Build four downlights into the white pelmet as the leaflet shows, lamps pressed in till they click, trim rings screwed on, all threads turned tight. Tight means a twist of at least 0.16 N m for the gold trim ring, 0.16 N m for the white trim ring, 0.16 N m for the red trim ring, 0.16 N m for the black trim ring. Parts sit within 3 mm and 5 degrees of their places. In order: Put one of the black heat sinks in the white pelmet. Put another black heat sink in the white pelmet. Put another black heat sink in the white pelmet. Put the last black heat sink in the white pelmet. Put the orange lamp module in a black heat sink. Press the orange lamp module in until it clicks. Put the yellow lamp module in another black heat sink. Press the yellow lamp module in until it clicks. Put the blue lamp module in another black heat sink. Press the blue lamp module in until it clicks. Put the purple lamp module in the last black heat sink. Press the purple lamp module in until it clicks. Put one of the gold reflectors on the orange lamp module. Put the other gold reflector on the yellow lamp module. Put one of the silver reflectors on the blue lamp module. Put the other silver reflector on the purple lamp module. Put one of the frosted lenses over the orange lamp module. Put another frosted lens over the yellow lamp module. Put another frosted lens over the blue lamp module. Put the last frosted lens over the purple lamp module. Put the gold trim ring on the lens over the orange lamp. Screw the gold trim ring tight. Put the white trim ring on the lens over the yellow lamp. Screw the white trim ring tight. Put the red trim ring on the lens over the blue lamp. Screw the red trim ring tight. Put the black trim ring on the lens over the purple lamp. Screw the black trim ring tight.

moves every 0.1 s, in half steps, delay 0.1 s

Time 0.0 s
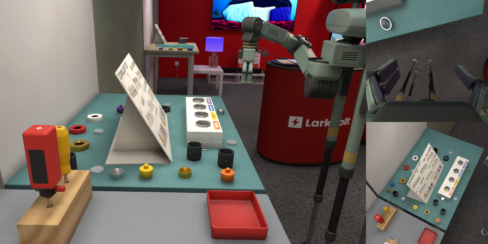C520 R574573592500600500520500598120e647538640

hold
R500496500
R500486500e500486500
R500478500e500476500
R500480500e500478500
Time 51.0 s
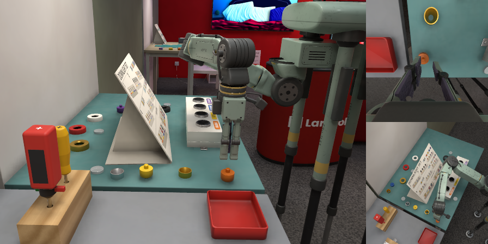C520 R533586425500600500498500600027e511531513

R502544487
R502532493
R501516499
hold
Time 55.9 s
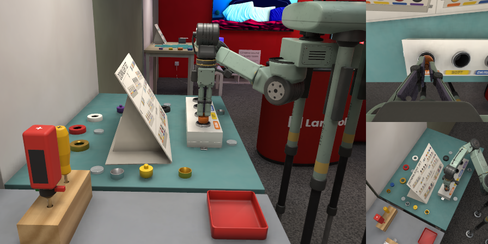C520 R520579490500600500498500600009e531538577

R500528500
R500524500
R500514500
hold
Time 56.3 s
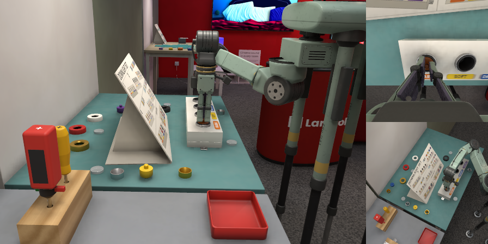C520 R520584490500600500498500600009e530541578

R500502500
hold
hold
R500500500500500500509
hold
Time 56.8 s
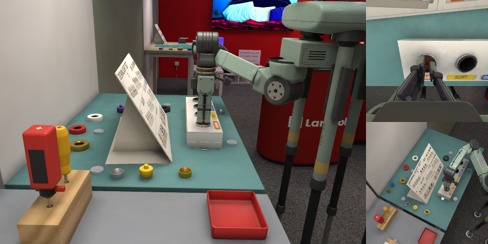C520 R520585490500600500498500600009e530542578

hold
hold
R499498496497500500507
R499492487492500500500
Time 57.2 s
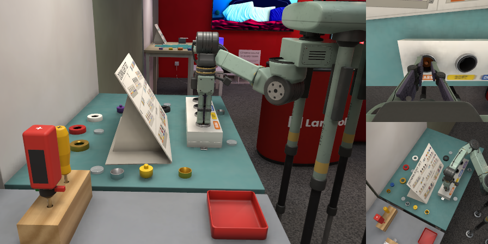C520 R520585490500600500498500600019e530542578

R499494482489500500506
R501500480487500501500
R501510483490500501500
R500516492
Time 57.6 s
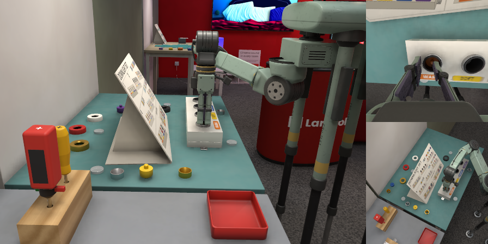C520 R520584487500600493498507600027e530544579

R500518497e501502501
R500518500
R500516500
R500520500
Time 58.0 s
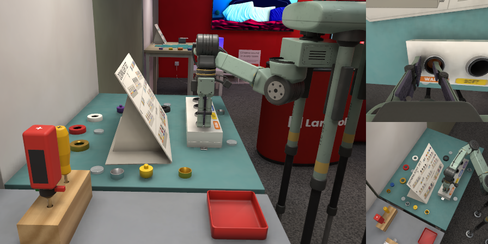C520 R520586486500600492498508600027e530545579

hold
hold
hold
R499500496
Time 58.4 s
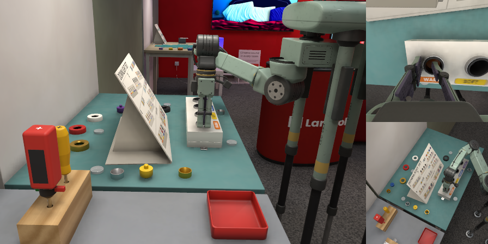C520 R520587486499600493498507600027e530545579

R497482491
R488470470499500499500
R479466445
R468478418503500500500
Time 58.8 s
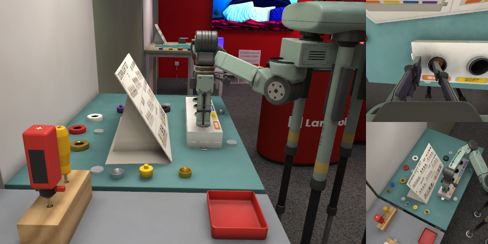C520 R519583482500600492498508600027e528543576

R461490402504500502500
R459494394504500502500e450466391
R459496394504500502500e459470388
R457496395504500502500e465480388
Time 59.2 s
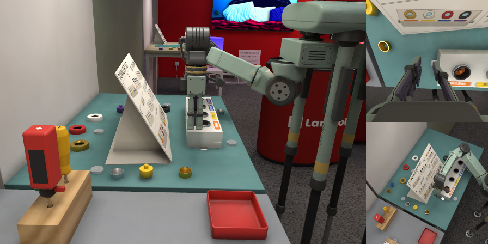C520 R511580462501600495498505600027e518536557

R453496396504500502500e470488389
R446500398e477492390
R439502401503500503500
R430508410
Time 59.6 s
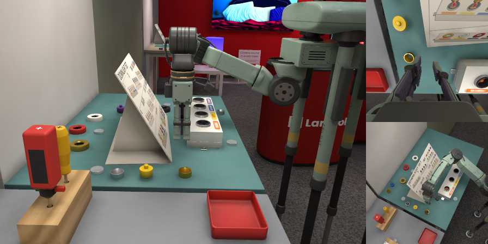C520 R501580441501600499498501600027e511533533

R425512422
R430514439
R443512460500500503500
R464508479
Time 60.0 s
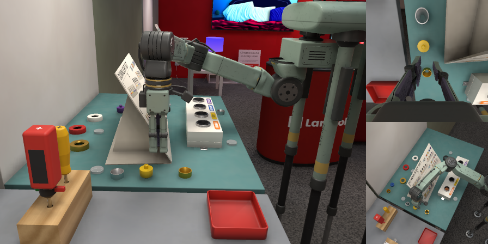C520 R487582426501600500498500600027e509536514

R479504489
R490502495
R496500498
hold
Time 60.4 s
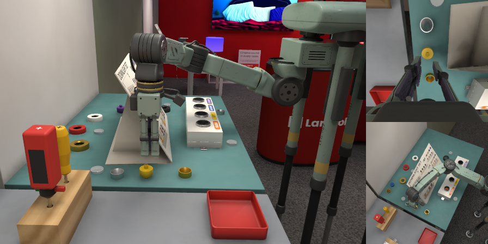C520 R483583424500600500498500600027e509538509

hold
hold
R490520501e499504501
R483538502e496512501
R481548504
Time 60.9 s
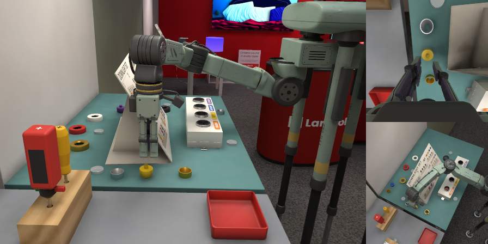C520 R482586424499600500498500600027e509538509

R489544502
R496532501
R499516499
R500506500
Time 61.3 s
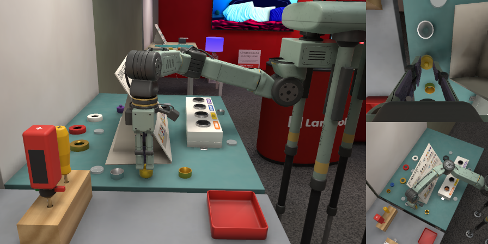C520 R480593424500600500498500600027e508542510

hold
hold
R500500500500500500480
hold
hold
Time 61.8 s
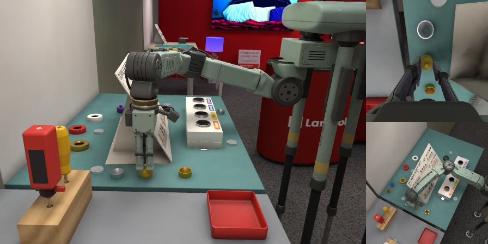C520 R480594424499600500498500600027e508543510

hold
hold
hold
hold
